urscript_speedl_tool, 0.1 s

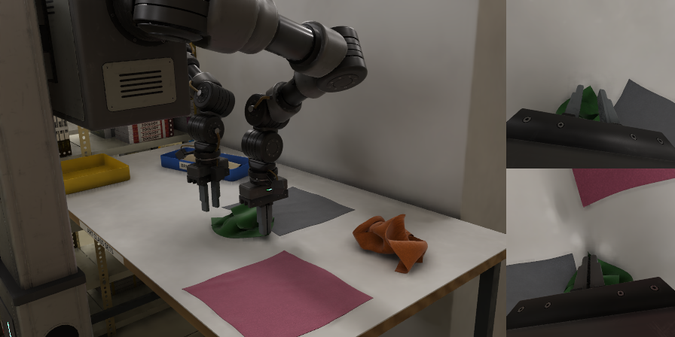R 10 490 1109, 0 100 0, -82 0 -57, 2. L -132 476 1248, 0 100 -1, 66 1 75, 27. Base. Camera 514, -1 29 96, 100 4 0

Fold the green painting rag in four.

speedl(in_tool([0.000, 0.000, 0.000, 0.00, 0.00, 0.00]), a=5) # right
rq_move(255) # right
speedl(in_tool([-0.036, 0.002, 0.040, 0.00, 0.00, 0.00]), a=5) # left
rq_move(192) # left
set_base([0.000, 0.000, 0.00])
